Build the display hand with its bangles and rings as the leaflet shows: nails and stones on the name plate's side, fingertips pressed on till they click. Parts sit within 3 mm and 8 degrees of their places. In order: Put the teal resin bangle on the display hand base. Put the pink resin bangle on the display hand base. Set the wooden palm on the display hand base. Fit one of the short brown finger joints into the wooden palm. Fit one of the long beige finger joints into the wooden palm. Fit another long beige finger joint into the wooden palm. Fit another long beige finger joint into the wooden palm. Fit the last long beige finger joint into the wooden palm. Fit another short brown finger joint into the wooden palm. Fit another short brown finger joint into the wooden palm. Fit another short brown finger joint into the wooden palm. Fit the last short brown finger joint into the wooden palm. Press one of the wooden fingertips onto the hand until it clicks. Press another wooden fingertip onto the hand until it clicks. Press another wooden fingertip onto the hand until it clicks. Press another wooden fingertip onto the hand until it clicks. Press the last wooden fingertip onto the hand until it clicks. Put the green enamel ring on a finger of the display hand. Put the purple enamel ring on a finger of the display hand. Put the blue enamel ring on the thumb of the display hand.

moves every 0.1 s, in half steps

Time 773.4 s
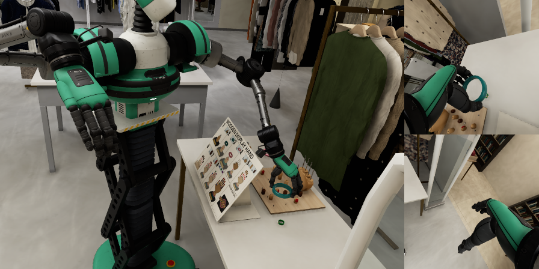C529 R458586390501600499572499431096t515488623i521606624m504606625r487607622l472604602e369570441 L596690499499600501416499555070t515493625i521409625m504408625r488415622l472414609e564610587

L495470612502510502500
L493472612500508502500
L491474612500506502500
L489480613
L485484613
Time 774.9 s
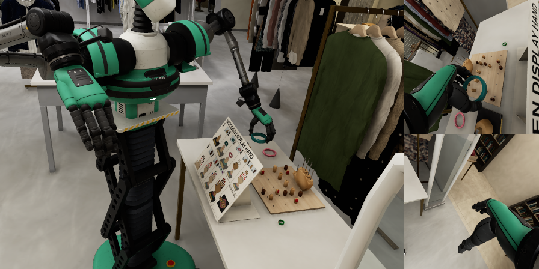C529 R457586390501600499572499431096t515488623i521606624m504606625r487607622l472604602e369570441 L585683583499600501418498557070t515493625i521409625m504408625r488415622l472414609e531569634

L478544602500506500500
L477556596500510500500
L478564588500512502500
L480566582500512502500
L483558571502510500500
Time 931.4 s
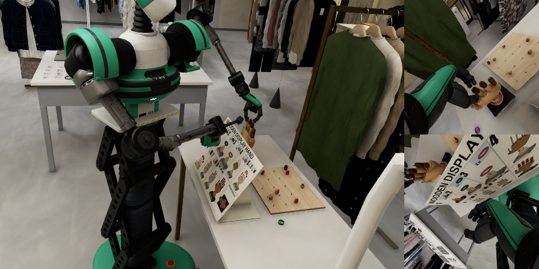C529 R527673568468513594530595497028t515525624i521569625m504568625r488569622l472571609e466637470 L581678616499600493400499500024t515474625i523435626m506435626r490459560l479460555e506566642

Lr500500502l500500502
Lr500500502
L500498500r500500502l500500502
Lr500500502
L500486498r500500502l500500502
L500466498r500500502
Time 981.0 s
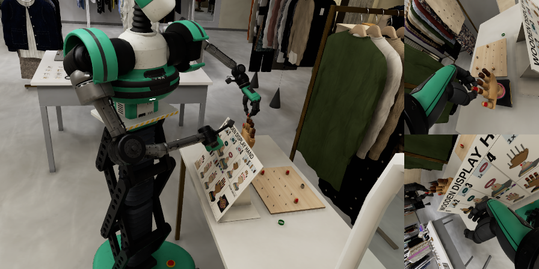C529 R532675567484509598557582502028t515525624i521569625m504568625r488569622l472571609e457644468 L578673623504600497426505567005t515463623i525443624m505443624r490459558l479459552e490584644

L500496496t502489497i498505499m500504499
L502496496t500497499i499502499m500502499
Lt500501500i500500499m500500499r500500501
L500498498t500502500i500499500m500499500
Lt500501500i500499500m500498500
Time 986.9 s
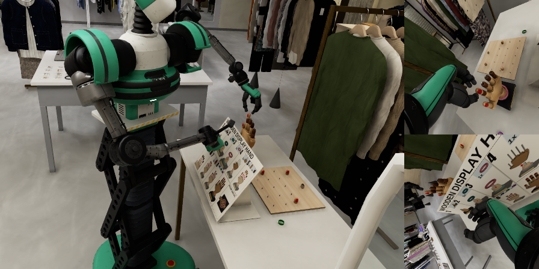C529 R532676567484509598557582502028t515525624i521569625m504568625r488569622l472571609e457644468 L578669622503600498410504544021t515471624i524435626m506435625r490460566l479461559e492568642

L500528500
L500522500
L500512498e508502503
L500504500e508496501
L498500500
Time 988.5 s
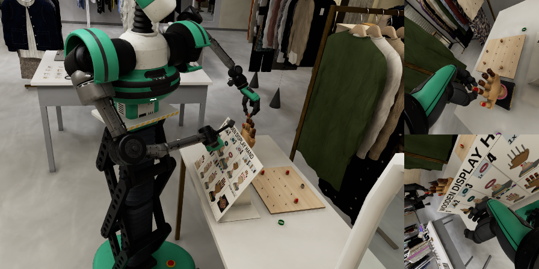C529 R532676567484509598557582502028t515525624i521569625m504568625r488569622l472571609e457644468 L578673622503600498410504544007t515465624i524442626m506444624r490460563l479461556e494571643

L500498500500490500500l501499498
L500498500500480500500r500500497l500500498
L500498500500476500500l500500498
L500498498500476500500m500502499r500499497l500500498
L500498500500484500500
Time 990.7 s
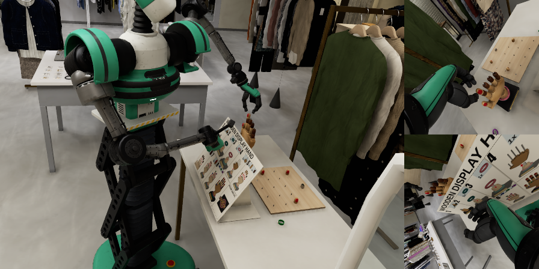C529 R532675567484509598557582502028t515525624i521569625m504568625r488569622l472571609e457644468 L578667622503600498404504527022t515471624i524435626m506435625r490459564l479461559e498558639

Lr500500502
hold
hold
R499488494505502507500 L500492500
R495478485509504513500 L500484500500498498500
R494472481512504517500 L500472498500494498500r500500501
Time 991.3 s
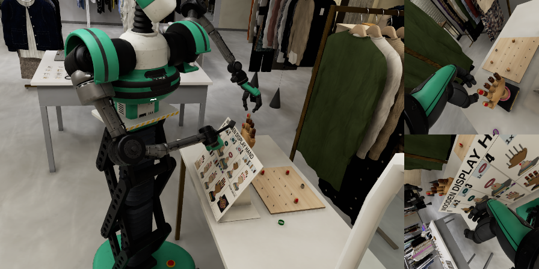C529 R532673566485505599553585504028t515525624i521569625m504568625r488569622l472571609e456644467 L578666622504600498404504527022t515472624i524435626m506435625r490459565l479461559e498557639

R494474483512504517500 L500466496500490500500
R497482488507502513500 L502474498500490500500
L502488498500496500500
hold
hold
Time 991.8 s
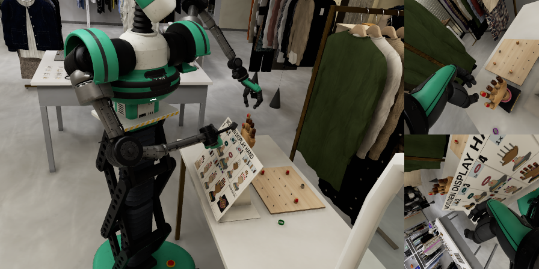C529 R531670564486499599546588508028t515525624i521569625m504568625r488569622l472571609e455644466 L579661621504600499403504522022t515472624i524435626m506435625r490459566l479461559e498552637

R498500502
hold
hold
hold
hold
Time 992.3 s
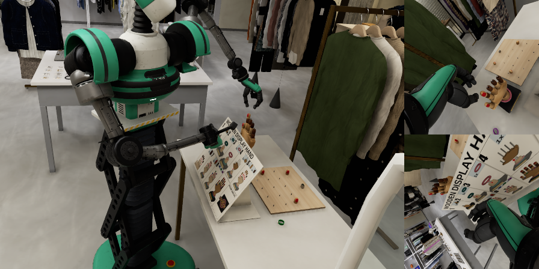C529 R531670564486499599546588508028t515525624i521569625m504568625r488569622l472571609e455644466 L579661622504600498403504522022t515472624i524435626m506435625r490459566l479461559e498552637

hold
Le494506503
Le481516510
L498500498e464534515
R500498500502500500500 L500502498t500503500i500498499m500497500e458546518
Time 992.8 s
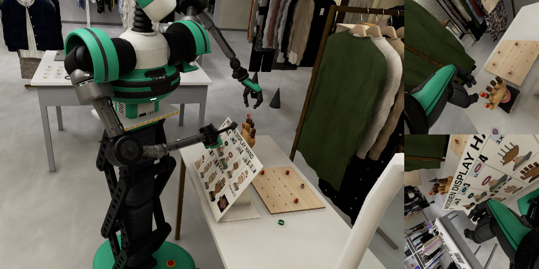C529 R531670564486499599546588508028t515525624i521569625m504568625r488569622l472571609e455644466 L579661621504600498403504523022t515472624i524435626m506435625r490459566l479461559e496553638

L507512495502492500500i500497499e470552517
R500496498502500502500 L517516492500488500500i500497500e486552517
R500496498 L524520482500486500500e490562517
R500494496502500502500 L526520482500486500500e484578517
R498496496502502502500 L526522480500484500500
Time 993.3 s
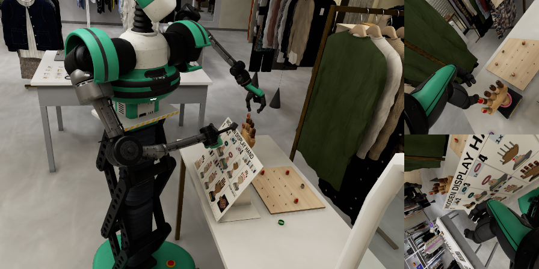C529 R531669564486497599545589509028t515525624i521569625m504568625r488569622l472571609e455644466 L583666618504600499401504512028t515474624i524431626m507432625r490459566l479461559e491568642

L537536471500476500500
L552552459502468500500
L565562450502464498500
L567564450502462498500e585590490
L567564450502462498500e604556486
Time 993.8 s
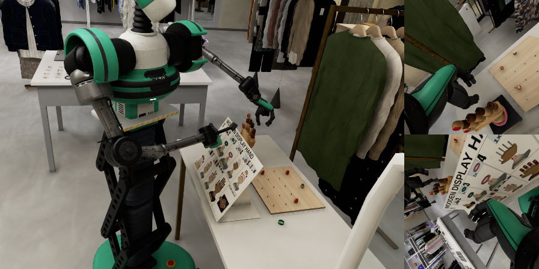C529 R531669563487497599544589509028t515525624i521569625m504568625r488569622l472571609e454644465 L597679608504600500401504484028t515475624i524431626m507432625r490459566l479461559e499597643

L563560452502464498500e605548478
L554550461502470498500e587544474
L543540468502476500500e581522475
L536530477502478500500e605464476
R500500500 L540532476502476498500e647416456
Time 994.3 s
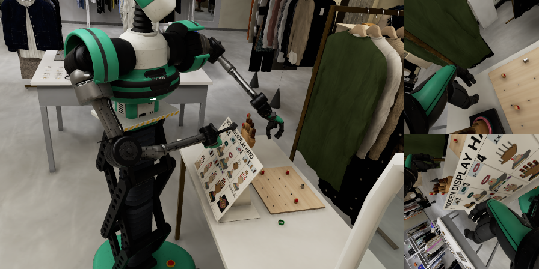C529 R531669563487497599544589509028t515525624i521569625m504568625r488569622l472571609e454644465 L609690600505600502408505460028t515475624i524431626m507432625r490459566l479461559e524602636

L547542470502474498500
L556550461500470498500
L562554456500466500500e635472368
L565556450500464498500e603514367
L561564450500466498500e574548372
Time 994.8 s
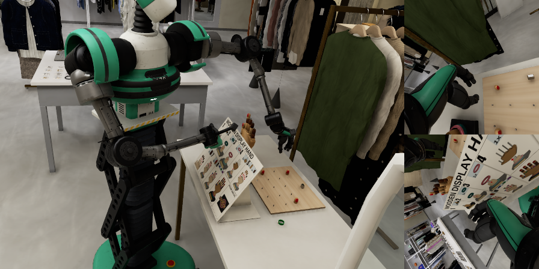C529 R531669563487496599544589509028t515525624i521569625m504568625r488569622l472571609e454644465 L623705589505600504423506437028t515475624i524431626m507432625r490459566l479461559e560590609

L553570455500470498500e545572390
L537568467500478500500e518572417
L520562482500486500500e501568444
L509544493e495550469
L502528498
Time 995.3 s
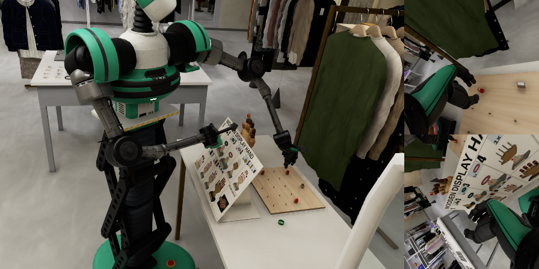C529 R531669563487496599544589509028t515525624i521569625m504568625r488569622l472571609e454644465 L629720584504600505433506426028t515475624i524431626m507432625r490459566l479461559e565606590

L500512502
hold
hold
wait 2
L506514505
L511528507
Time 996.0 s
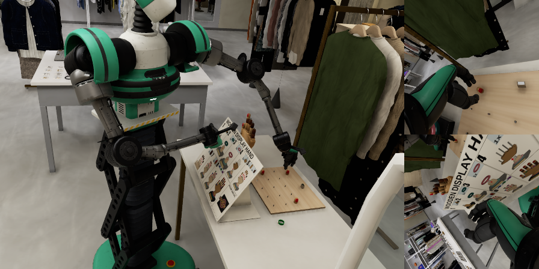C529 R531669563487496599544589509028t515525624i521569625m504568625r488569622l472571609e454644465 L629722584504600505432506427028t515475624i524431626m507432625r490459566l479461559e564609588

L509536507
L506532503
L502526500
L500518500
L500508500
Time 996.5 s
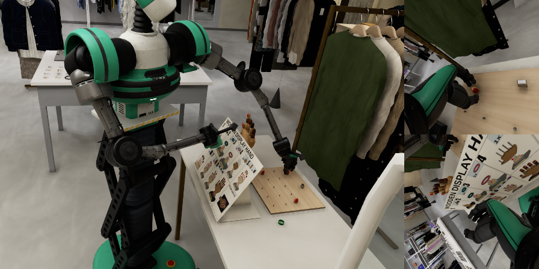C529 R531669563487496599544589509028t515525624i521569625m504568625r488569622l472571609e454644465 L631730585504600505432506426028t515475624i524431626m507432625r490459566l479461559e562617582

hold
hold
Lt500497500i500503500m500503500
Lt500495500i500506500m500505500
Lm500505500
Lt500496500i500506500m500505500
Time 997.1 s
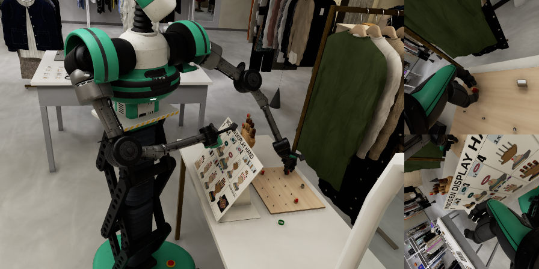C529 R531669563487496599544589509028t515525624i521569625m504568625r488569622l472571609e454644465 L631730585504600505433506426018t515470624i524437626m506437625r490459566l479461559e562617582

Lt500496500i500506500m500505500
Li500506500m500505500
Lt500496500m500505500
Lt500499500m500501500
Lt501494498i499503498m500502498r500500499l500500499
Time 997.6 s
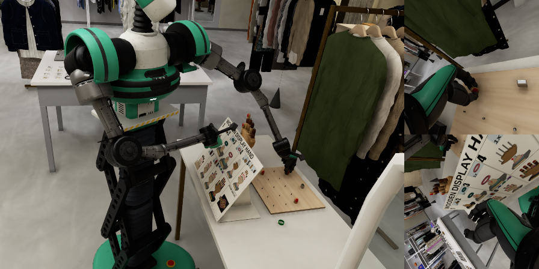C529 R531669563487496599544589509028t515525624i521569625m504568625r488569622l472571609e454644465 L631730585504600505433506426011t515468625i524443626m507441626r490459566l479461559e562617582

Lt501488496i499505498m499504497r500500497l500500497
Lt502486495i499506497m499506497l501500497
Lt501487496i499506498r500500497
Li499507498m500507497r499500497l501499498
Ll500500498
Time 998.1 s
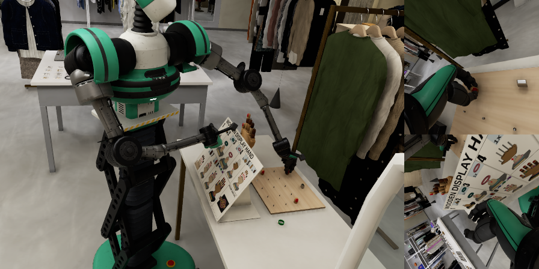C529 R531669563487496599544589509028t515525624i521569625m504568625r488569622l472571609e454644465 L631730585504600505433506426007t515465624i524444625m506442625r490459562l479461555e562617582

Lr500500497l500500498
Lm500506498l500500498
L500494500r500499497l500499498
L498486500
L500474502500504500500
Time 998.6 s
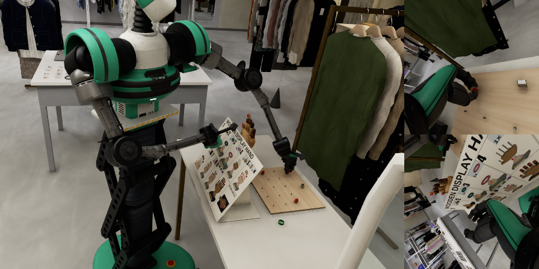C529 R531669563487496599544589509028t515525624i521569625m504568625r488569622l472571609e454644465 L630729585504600505432506427007t515465624i524444625m506442625r490459558l479460553e562616583

L500460502500510500500r500499498l500499499
L498442504500518500500
L496420504500526500500
L487410509500532500500
L472410515500536502500r499499499l500499499
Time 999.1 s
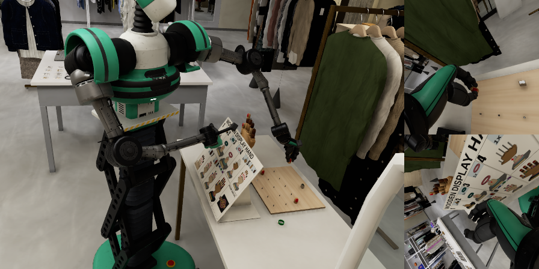C529 R531669563487496599544589509028t515525624i521569625m504568625r488569622l472571609e454644465 L629711586506600504419507442007t515465624i524444625m506442625r490458557l478459552e563601599

L455422526500538502500
L441430533500540502500
L432438538498540502500
L428440539498540502500
L428442541498538500500e404456585
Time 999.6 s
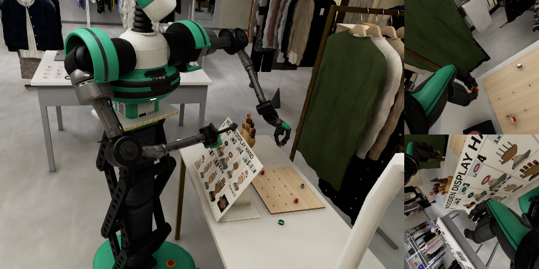C529 R531669563487496599544589509028t515525624i521569625m504568625r488569622l472571609e454644465 L615694595506600502404507472007t515465624i524444625m506442625r489457556l478458551e547586625

L428440539500538500500e397458575
L428442539500538502500e389456564
L428440541500540502500e397446547
L428442543500540502500
R500498500 L430438542498538500500
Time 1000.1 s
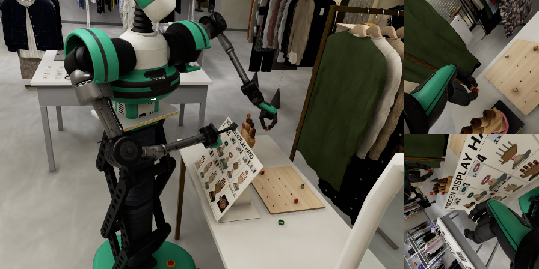C529 R531669563487496599544589509028t515525624i521569625m504568625r488569622l472571609e454644465 L597678605507600500400507505007t515465624i524444625m506442625r489457556l478458551e522574639

L430440542498538500500
L430440544500538502500
L434446540500536502500
L442456535500532502500
L458478524498524502500
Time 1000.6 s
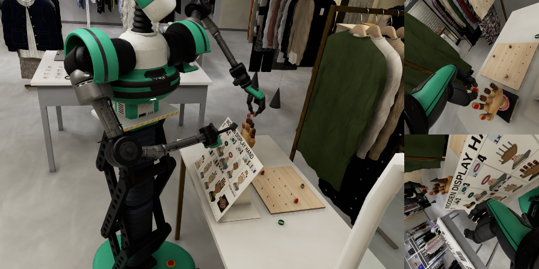C529 R531669563487496599544589509028t515525624i521569625m504568625r488569622l472571609e454644465 L582665614507600498406507534007t515465624i524444625m506442625r489457556l478458551e503558639

L478500516498514502500
L493512507
L500510502
hold
hold
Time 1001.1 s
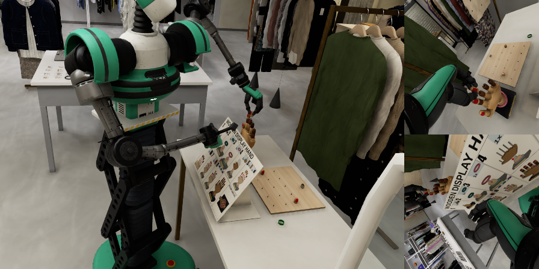C529 R531669563487497599544589509028t515525624i521569625m504568625r488569622l472571609e454644465 L580667615506600497407507537007t515465624i524444625m506442625r489457556l478458551e501558639

hold
hold
hold
hold
L500502500500494500500
L500504500500486500500
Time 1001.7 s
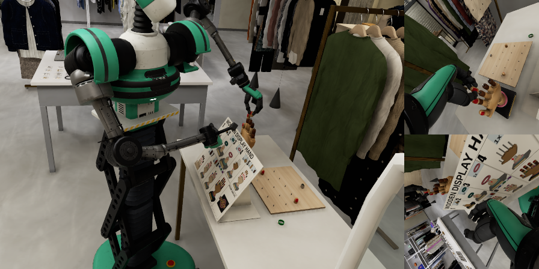C529 R531669563487496599544589509028t515525624i521569625m504568625r488569622l472571609e454644465 L580667615506600497406506535007t515465624i524444625m506442625r489457556l478458551e501558639

L500506500500482502500
L498506502500482502500
L500504500500486502500
L500502500500490500500
L500502500
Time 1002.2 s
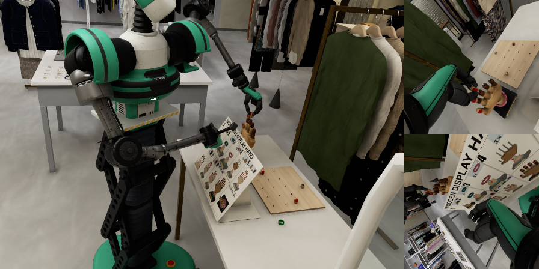C529 R531669563487496599544589509028t515525624i521569625m504568625r488569622l472571609e454644465 L580668616505600498403506523007t515465624i524444625m506442625r489457556l478458551e501559640

L500504500
L500506500
L500510498
L500512500
L500514500
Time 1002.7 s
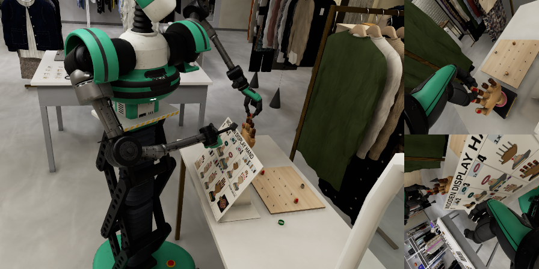C529 R531669563487496599544589509028t515525624i521569625m504568625r488569622l472571609e454644465 L580670616505600498403506523007t515465624i524444625m506442625r489457556l478458551e501561641

L500512500
hold
hold
hold
L500502500t503486495i498507497m499508496
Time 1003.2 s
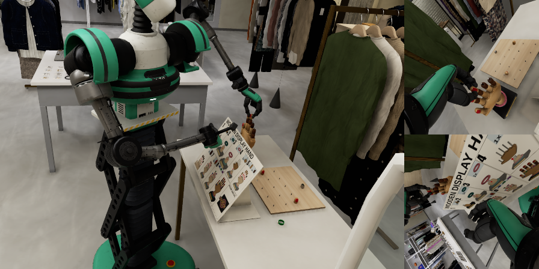C529 R531669563487496599544589509028t515525624i521569625m504568625r488569622l472571609e454644465 L580671615506600498403506523007t515465624i524444625m506442625r489457556l478458551e501562641

L500500500t502489497i498506498m500506498
Lt501496499i499502499m500502499
Lt500501500i500499500m500499500
Lt500501500i500499500m500498500
Lt500502500i500498500m500498500
Lt500502500i500498500m500497500
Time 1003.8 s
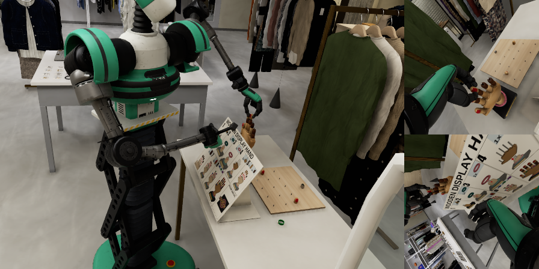C529 R531669563487496599544589509028t515525624i521569625m504568625r488569622l472571609e454644465 L580671615505600498403506523012t515468624i524442625m506440625r489457556l478458551e501562641

Lt500504500i500494500m500495500r500501501l500501501
Lt500504500i500493500r500501502
Lt500502500i500495500r500502506l501502505
Lr500501504l501501503
L500498500l501501505
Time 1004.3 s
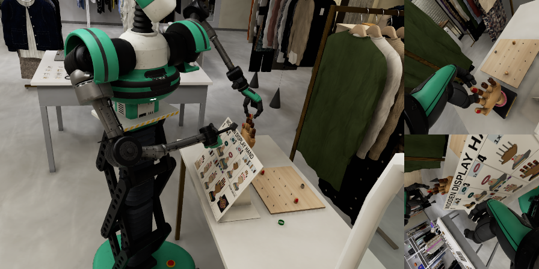C529 R531669563487496599544589509028t515525624i521569625m504568625r488569622l472571609e454644465 L580671616505600498403506523021t515471624i524435625m506435625r490459561l478460555e501562641

L500492500r501502503l501501504
L498486502t500497500i500502500m500502500r500501505l501501504
Lt500496500i500505500m500505500
L498494500t500496500l500500501
Lt500496500i500505500m500505500r500499501
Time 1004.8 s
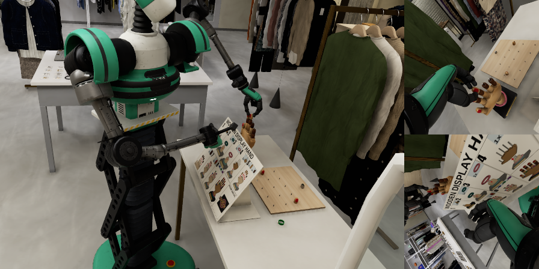C529 R531669563487496599544589509028t515525624i521569625m504568625r488569622l472571609e454644465 L580669616505600498403506523013t515467624i524440625m506440625r490460566l479461559e500561640

Lt500497500i500505500m500505500
Lt500497500
Lt500501500i499501500m500501500
L500500500t501494498i499502499m500502498r500500499
Lt501487496i499505498m500505497r500500497l501500497
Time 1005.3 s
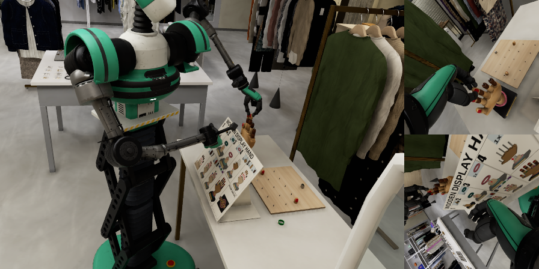C529 R531669563487496599544589509028t515525624i521569625m504568625r488569622l472571609e454644465 L580669616505600498403506523007t515465624i524443625m506443625r490460566l479461559e500560640

Lt502483494i499507497m499507496
L500500500t501490497i499505498m500505498r500500497
L500508500r500500497l501499497
L500518500
L498524500m499506497r500500497l500500498
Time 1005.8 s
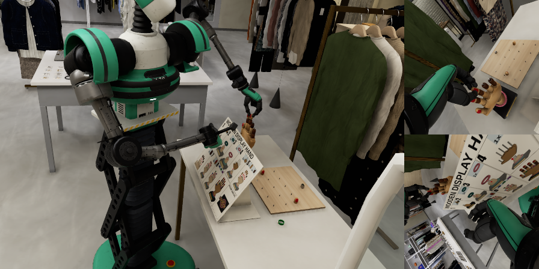C529 R531669563487496599544589509028t515525624i521569625m504568625r488569622l472571609e454644465 L580670616506600498403506523006t515464624i524444625m507442625r490460561l479460555e500562641

L498528500t501489496m499507497r500499497l500500498
Lt501486495i499506498m499509496l500500498
Lr500499497l500499498
L500498500
L500486500t500489497i498505499m500506498
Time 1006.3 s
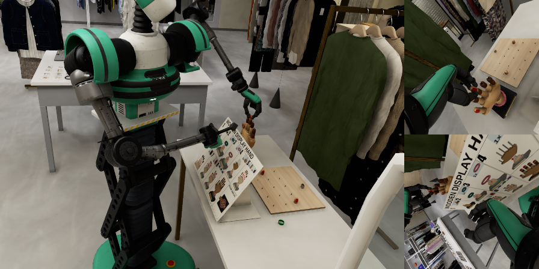C529 R531669563487496599544589509028t515525624i521569625m504568625r488569622l472571609e454644465 L580672616505600498403506523007t516465624i524444625m506442625r490459557l478460552e500564641

L500486500t500496499i499502499m500502499r500500501
Lt500501500i500499500m500500499l500501501
Lm500499500
Lt500502500i500498500m500498500
Lm500498500
Lt500501500
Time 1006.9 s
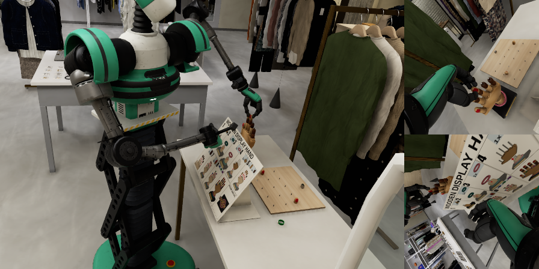C529 R531669563487496599544589509028t515525624i521569625m504568625r488569622l472571609e454644465 L580671616505600498403506523012t515467624i524441625m506439625r490459558l478460553e500562641

Li500499500r500500501
L500496500t500502500i500496500m500497500r500500502l501500502
L500480500t500504500i500494500m501496500l500499504
L500466500r500500502l500500504
L500470500r500500502l500500503
hold
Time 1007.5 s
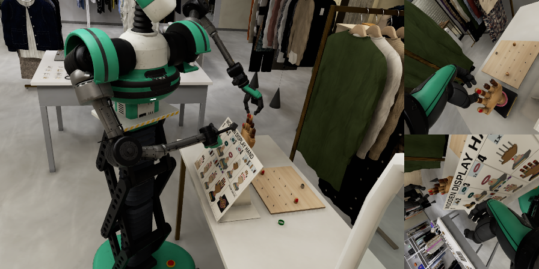C529 R531669563487496599544589509028t515525624i521569625m504568625r488569622l472571609e454644465 L580666616505600498403506523021t515471624i524435625m506435625r490459561l478460557e500557639

Lr500500502l500500502
Lr500500502
hold
Lr500500502l501500501
Lt500504500i500497500m500496500
